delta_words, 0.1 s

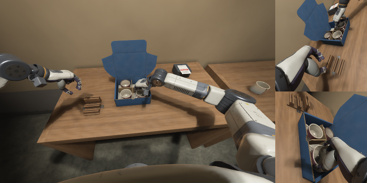R 25 536 443, 5 100 7, -83 0 56, 48, tips 15 3 124, 15 88 126, 6 45 63, -10 42 56, -22 41 51. L -324 386 341, 0 100 0, -56 0 -83, 26, tips 15 -26 125, 24 -67 125, 6 -67 126, -10 -40 66, -22 -39 60. Base. Camera 1377, 0 76 65, 100 0 0

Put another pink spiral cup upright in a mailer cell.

R up 1 close 14t500501500i500499500m500500500r500500500l501499500 L right 0t500500500i500500499m500500500r500500500l500500500 B500500500
